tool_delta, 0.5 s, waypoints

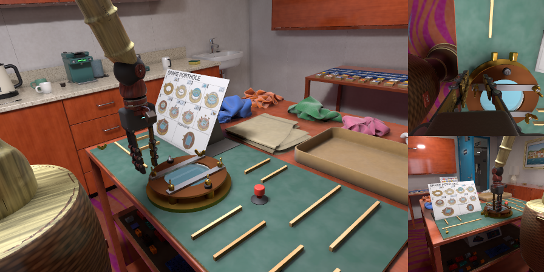R -204 393 736, 0 100 0, 75 0 66, 36. Base. Camera 487, -3 40 92, 100 8 0

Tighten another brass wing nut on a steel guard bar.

R477498504500500514500 B500500500
